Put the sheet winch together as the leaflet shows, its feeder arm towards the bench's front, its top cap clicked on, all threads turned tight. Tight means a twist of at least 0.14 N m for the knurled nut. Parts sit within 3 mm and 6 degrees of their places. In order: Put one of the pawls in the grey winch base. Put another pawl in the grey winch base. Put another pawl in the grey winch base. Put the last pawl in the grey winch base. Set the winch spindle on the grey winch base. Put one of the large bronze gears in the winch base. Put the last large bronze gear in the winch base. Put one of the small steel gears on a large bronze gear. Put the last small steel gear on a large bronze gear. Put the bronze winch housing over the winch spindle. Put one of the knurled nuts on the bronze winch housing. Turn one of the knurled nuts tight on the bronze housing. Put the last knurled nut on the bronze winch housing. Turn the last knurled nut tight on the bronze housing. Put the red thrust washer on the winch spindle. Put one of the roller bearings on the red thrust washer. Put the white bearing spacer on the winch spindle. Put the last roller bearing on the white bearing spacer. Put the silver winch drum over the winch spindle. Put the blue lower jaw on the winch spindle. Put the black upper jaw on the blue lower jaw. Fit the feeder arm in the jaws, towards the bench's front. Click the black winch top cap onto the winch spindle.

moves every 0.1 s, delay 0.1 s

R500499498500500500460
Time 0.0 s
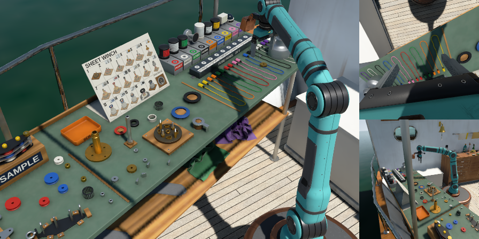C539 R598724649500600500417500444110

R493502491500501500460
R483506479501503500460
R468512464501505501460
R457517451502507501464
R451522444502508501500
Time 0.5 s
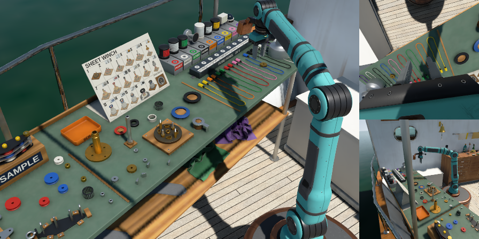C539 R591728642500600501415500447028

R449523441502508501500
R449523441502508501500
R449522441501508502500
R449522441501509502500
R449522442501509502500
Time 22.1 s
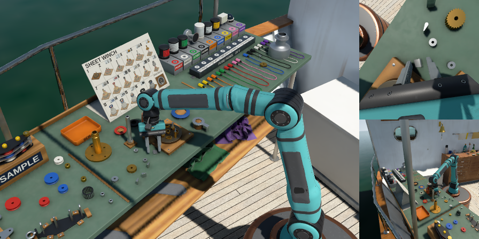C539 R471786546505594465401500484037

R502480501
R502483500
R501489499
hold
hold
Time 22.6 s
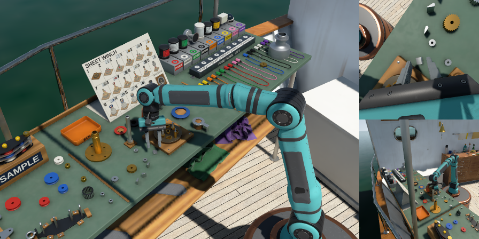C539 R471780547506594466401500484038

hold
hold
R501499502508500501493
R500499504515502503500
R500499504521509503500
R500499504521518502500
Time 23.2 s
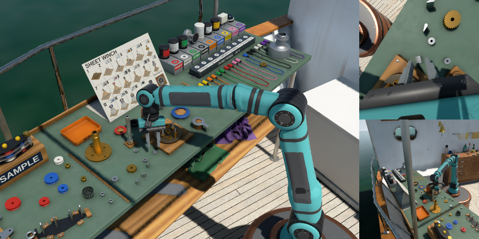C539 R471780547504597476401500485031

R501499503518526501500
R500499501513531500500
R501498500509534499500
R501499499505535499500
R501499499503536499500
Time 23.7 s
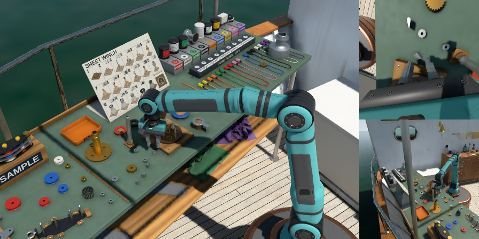C539 R471780548500600498404500527031

R502499499501536500500
R502498498500536500500
R502498498500535500500
R501498497500535500500
R501499497500535500500
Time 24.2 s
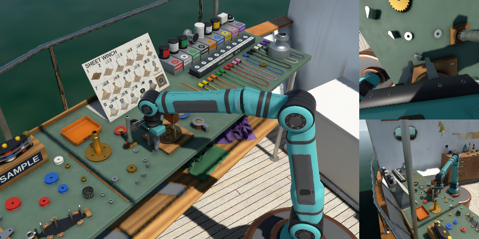C539 R471780548500600500432500574031

R501500498500536500500
R501501498500534500500
R501506498500527500500
R501511498500519500500
R501516499
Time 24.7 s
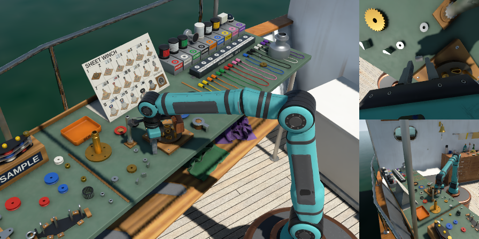C539 R471782547500600500476500597031

R501516500
R502515500
R502511500500500500469
R501506500
R501502500
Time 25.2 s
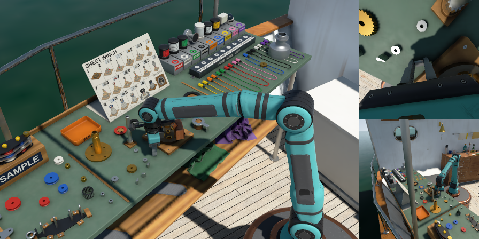C539 R471789547500600500481500598021

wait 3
R501491499500497500500
R502481496500493500500
R505474487500487500500
R509477478500482501500
R511490472500480500500
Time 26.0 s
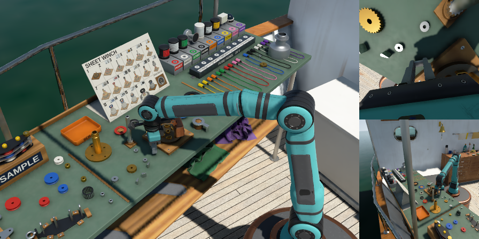C539 R471786546501600500476500597021

R511504473499480500500
R508516480499485500500
R504522489499490500500
R502516496
R501507499500498500500
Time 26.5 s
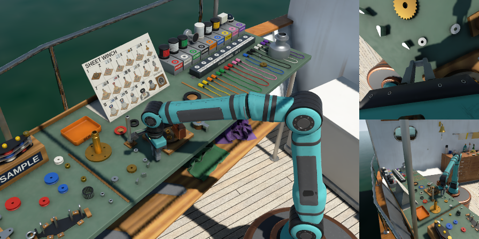C539 R474786536500600500450500587021

hold
R502498500
hold
hold
R501500500
R501502500
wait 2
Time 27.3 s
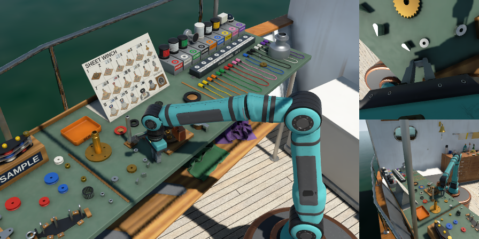C539 R474789535500600500449500586021

R501501500500500500515
hold
hold
hold
R502496499
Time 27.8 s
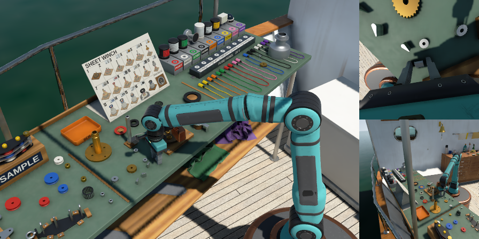C539 R474789535500600500449500586036

R501486499500499500500
R501476500500496500500
R501475501500486500500
R501483501500474501500
R501491502500466500500
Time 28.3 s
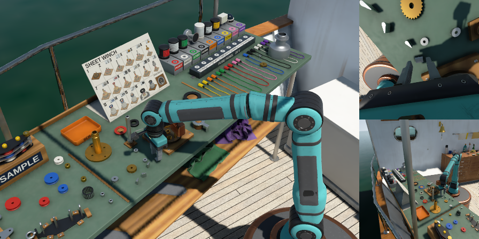C539 R474783536501600500441500581036

R501494502500463500500
R501495502500463500500
R501496502500463501500
R501497502500463501500
R501498502500463500500
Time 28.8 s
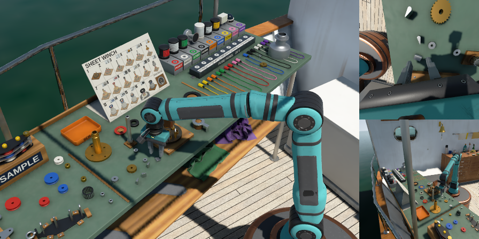C539 R474781536500600500409500542036

R501499502499463500500
R501499501498464500500
R502498501494465500500
R502498499490466498500
R503498499485467496500
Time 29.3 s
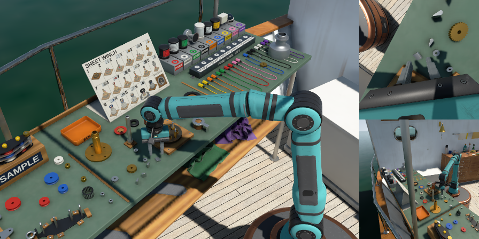C539 R474781537501600496402501481036

R503498497482470493500
R504497497481479492500
R504497497483489491500
R503498497489496494500
hold
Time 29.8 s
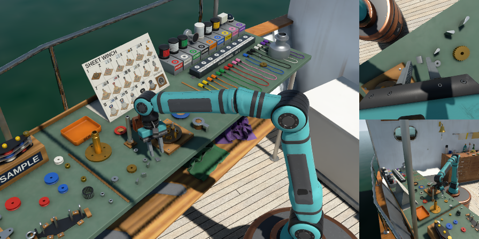C539 R475780536516595473414500449036

R502498499
hold
hold
R501509500500501500495
R501518500
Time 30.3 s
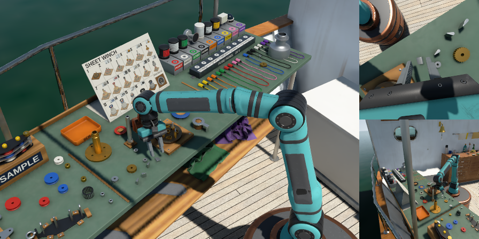C539 R475780536518594471414500448036

R501522500
R501517500
R501511499
R502506499
R501502500
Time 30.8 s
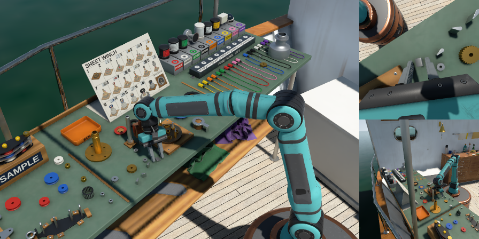C539 R475788536518594471414500449031

hold
R501499500500500500469
hold
hold
hold
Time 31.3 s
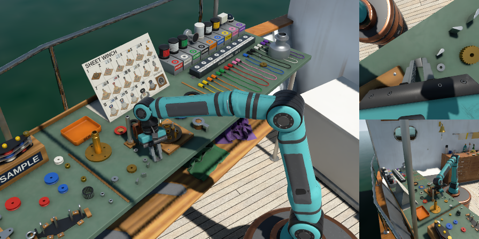C539 R475789536518594471414500449018

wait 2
R501495501504500503500
R500492502508500505500
R500490502514500509500
R501491503518500511500
R502492502520500512500
R502493502520500512500
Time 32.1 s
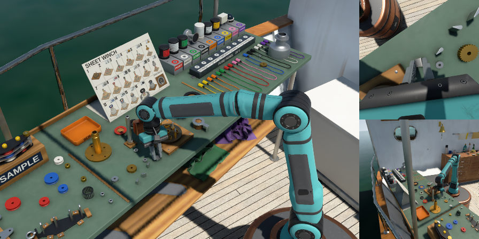C539 R475787537510598484414500449018

R502495502520500512500
R502495502520500513500
R502496502520500513500
R502495501520500513500
R502496501520500512500
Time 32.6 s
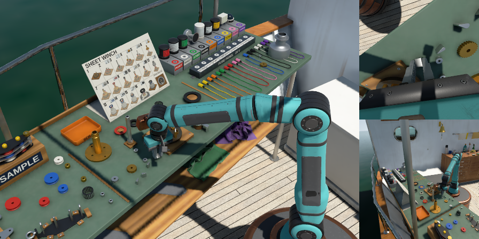C539 R475785538491599515414500449018

R502496501520500512500
R503496501520500512500
R503496501520500513500
R504496501520500513500
R503497501520500513500
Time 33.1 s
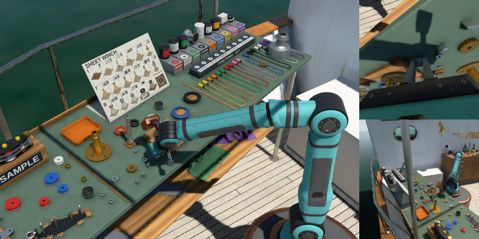C539 R476784538475586544414500449018

R503497501520500512500
R503497501520500512500
R503498501520500512500
R503498500520500512500
R503499500520500512500
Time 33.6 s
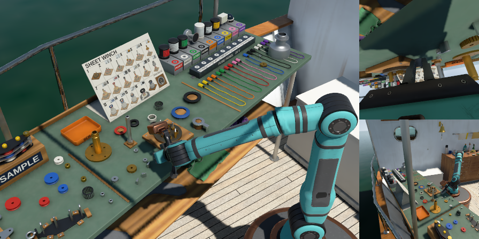C539 R477783539461563567414500449018

R502500500520500512500
R501505501516500510500
R500509501511500507500
R500508500
R501503500502500501500
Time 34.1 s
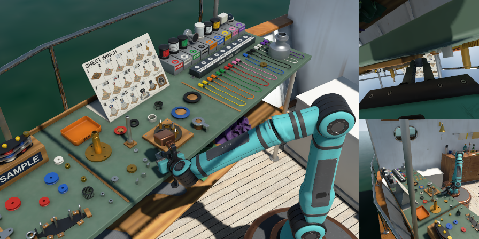C539 R477785539453536580414500449018

R502499500
hold
hold
R501501500
R501502500
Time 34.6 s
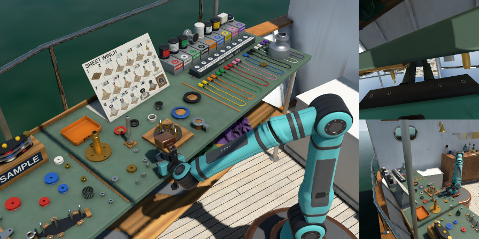C539 R477786539452535581414500449018

hold
hold
hold
R501499499500500500516
hold
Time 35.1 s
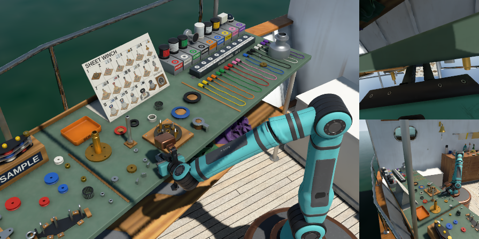C539 R477787539452535581414500449022

hold
hold
R502496500
R502484500
R502471501499501500500
R503470501494510497500
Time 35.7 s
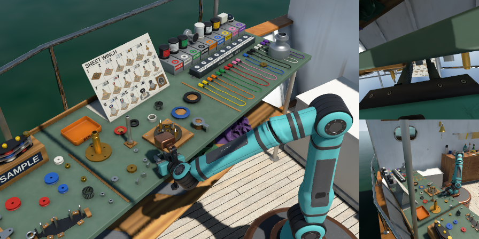C539 R477785539453535581414500449034

R505478502487519494500
R506490500481526492500
R507493500479529493490
R507494499478530495500
R506495499478530496500
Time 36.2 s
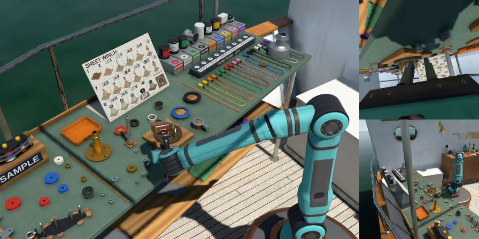C539 R479777539482556581402499478024

R505497499477530498500
R504498499477530500500
R502498499477530503500
R501498499478530505500
R500499499478530507500
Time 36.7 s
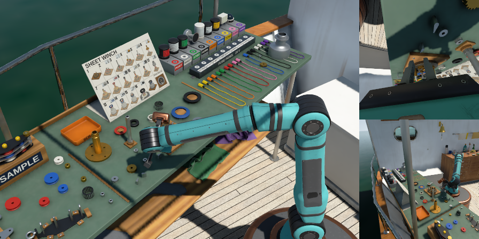C539 R480776539513581557403499524024

R500500499479530508500
R498500499480529511500
R497501499481529512500
R496501499482529514500
R495501500483529515500
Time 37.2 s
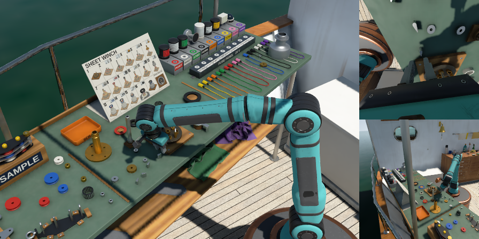C539 R479777539517596521424500565024

R495502499486527516500
R496502499489523514500
R498501499494515510500
R499500500
hold
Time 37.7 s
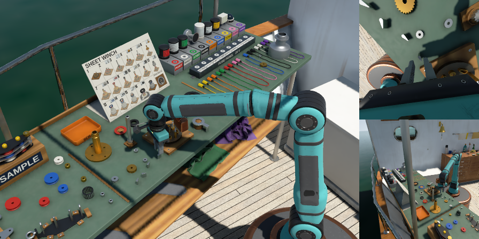C539 R477778538500600500450500587024

hold
hold
R502507500500498500500
R502515501500496500500
R501521501
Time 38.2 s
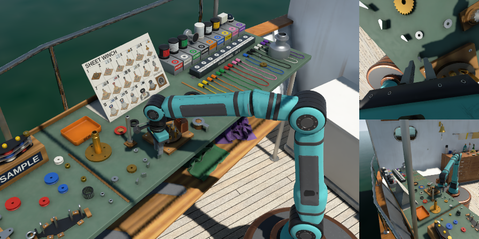C539 R477780538500600500450500587024

R501519501
R502512500
hold
hold
R501498500500500500476
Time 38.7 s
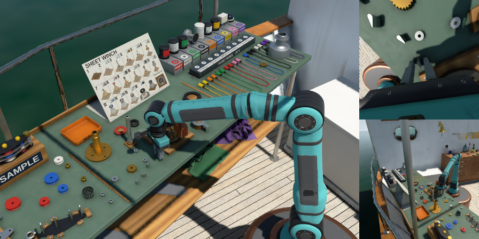C539 R477787539500600500448500585024

hold
hold
hold
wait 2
R501484500500498500507
R502468500500496500500
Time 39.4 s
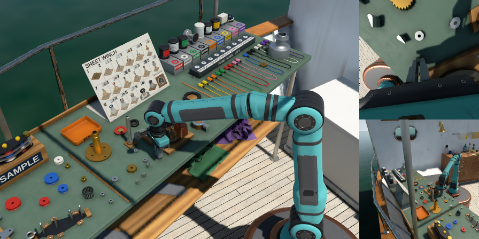C539 R477787539500600500448500585007

R503450503500494500500
R506442506500491500500
R508439512500488500500
R511442518500485500500
R515452525500482500500
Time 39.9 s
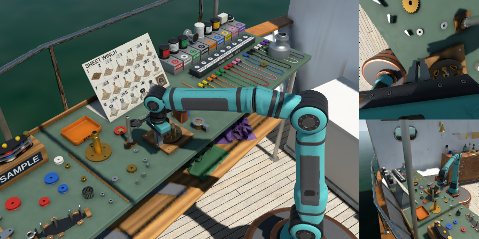C539 R478767541500600500439500579007

R518463530500480500500
R520476532500478500500
R521486533500478500500
R521494533500478500500
R521499534500479500500
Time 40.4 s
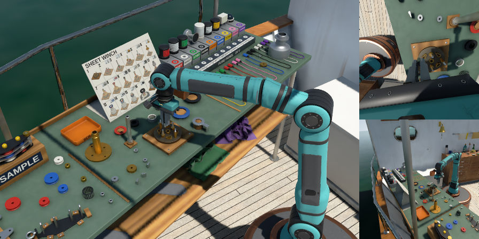C539 R485752553500600500418500557007

R520505534500479500500
R520511533500479501500
R517525528501480501500
R515537522501483500500
R509542513501489500500
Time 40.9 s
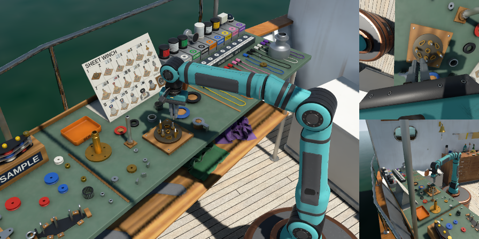C539 R494756568500600499404500527007

R505537506500493500500
R502523501
hold
hold
hold
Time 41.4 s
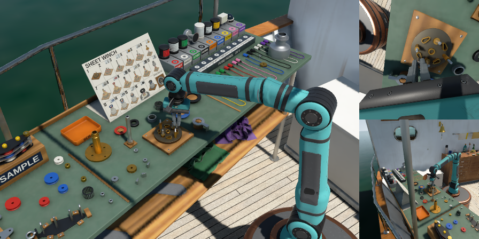C539 R496770571500600500401500516007

R501504499
R501509499
R501513499
R501512500
R501507500
